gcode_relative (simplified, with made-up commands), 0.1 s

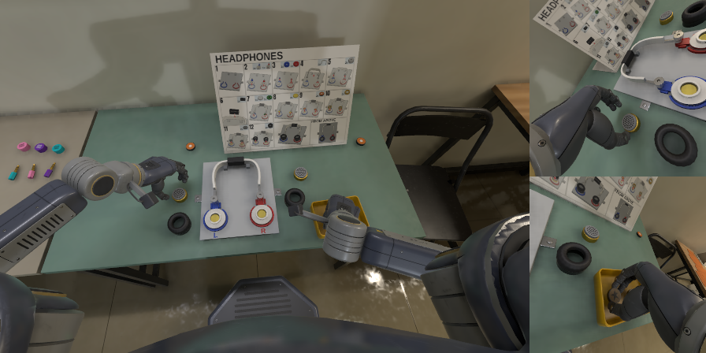R 311 -204 821, 0 0 -100, 87 -50 0, 25, tips 15 26 124, 24 66 125, 6 66 126, -10 42 56, -22 42 51. L 429 223 861, 0 0 -100, -81 59 0, 51, tips 15 -13 124, 23 -80 125, 6 -80 125, -10 -40 66, -21 -40 59. Base. Head -5 60. Camera 99 -6 1455, 50 -4 -87, -9 -100 0

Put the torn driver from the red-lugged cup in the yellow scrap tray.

T1 G91 G1 X0.0 Y0.0 Z0.0 A0.0 B0.0 C0.0 S27.9
T1 M100 (thumb) -0.2 -1.3 0.0
T1 M100 (index) 0.1 1.4 -0.2
T1 M100 (middle) 0.0 1.5 0.1
T2 G91 G1 X0.0 Y0.0 Z0.0 A0.0 B0.0 C0.0 S51.9
